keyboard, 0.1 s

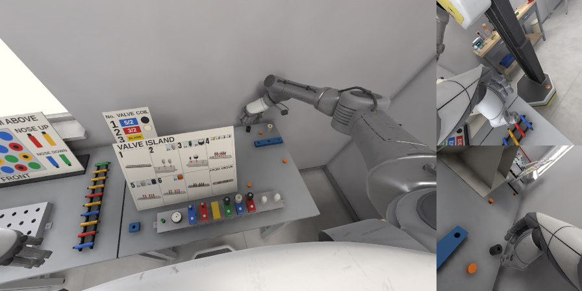R 167 686 637, -3 98 17, -99 -1 -15, 35, tips 14 25 134, 25 76 135, 7 76 135, -11 44 71. L -492 551 38, 0 100 0, -98 0 18, 45, tips 14 -20 134, 26 -81 136, 6 -81 135, -11 -44 71. Base. Head -11 54. Camera 753, 0 81 58, 100 0 0

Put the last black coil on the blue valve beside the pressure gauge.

R> f3 s1
